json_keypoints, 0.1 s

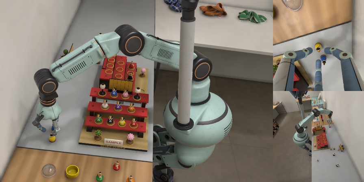R 322 555 814, -1 -1 -100, 96 -28 -1, 38, tips 0 -27 147, 23 14 147, -23 14 147. Base. Camera -382 1190 1808, 36 -69 -63, -83 -54 11
{"arm": {"points": [323.7, 555.9, 933.6, 294.6, 563.2, 813.8, 350.3, 546.7, 813.4], "thumb": [0.0, -27.3, 146.6], "index": [23.2, 13.8, 146.7], "middle": [-23.2, 13.6, 146.6]}, "base": [0.0, 0.0, 0.000]}

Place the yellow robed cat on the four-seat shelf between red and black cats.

{"arm": {"points": [323.4, 555.3, 933.1, 294.0, 562.6, 813.3, 350.2, 546.0, 812.9], "thumb": [0.0, -27.1, 146.6], "index": [23.3, 13.7, 146.6], "middle": [-23.3, 13.6, 146.6]}, "base": [-0.1, 0.0, 0.000]}
